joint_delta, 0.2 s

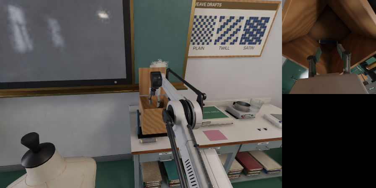R joints 1 66 89 -1 87 37, 961 -26 308, 5 -2 -100, -62 -78 -1, 58. Torso joints 438. Base. Camera 71 189 800, 91 -10 -40, -11 -99 0

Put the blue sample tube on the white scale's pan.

R497498512497505625500 B500500500
